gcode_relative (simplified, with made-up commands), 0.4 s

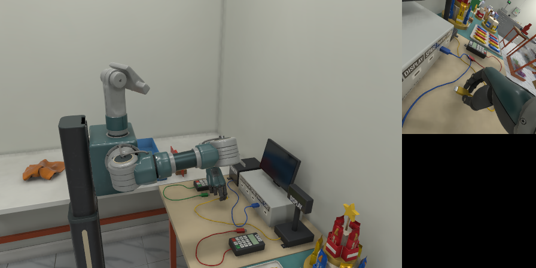R 480 18 51, 15 -1 -99, -9 -100 0, 12, tips 15 33 124, 23 61 125, 6 59 126, -10 41 58, -21 40 52. Base. Camera 14 -1052 825, 30 88 -38, 95 -31 2

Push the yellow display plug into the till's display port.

G91 G1 X20.6 Y7.0 Z5.7 A0.1 B0.0 C-0.3 S0.0
M100 (thumb) -1.0 -1.6 0.2
